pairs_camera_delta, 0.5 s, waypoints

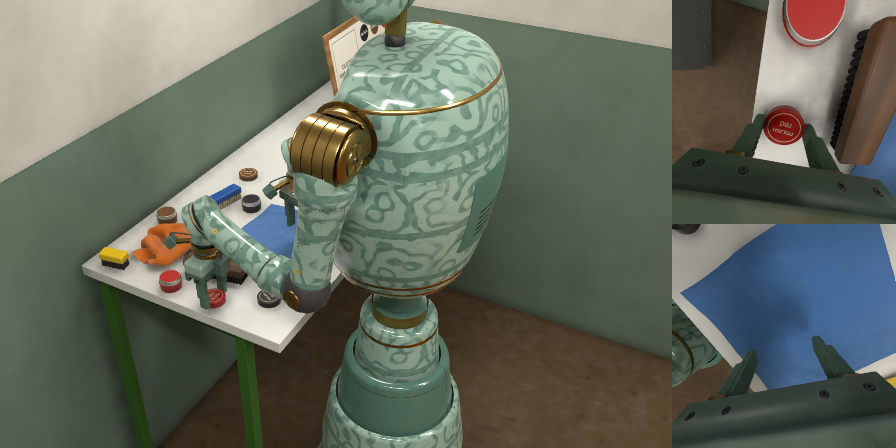R -79 9 1762, 1 82 57, -72 -39 57, 76. L -273 158 1623, 1 82 57, 47 -50 72, 53. Base. Camera 1075, 0 -82 -57

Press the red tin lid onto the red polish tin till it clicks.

R: position x=+0 y=+0 z=+0 | L: position x=-20 y=-46 z=-19 rotation rx=+0.0 ry=-0.1 rz=+0.0 grip=-10 | base forward=+0 left=+0 turn_left=+0.0
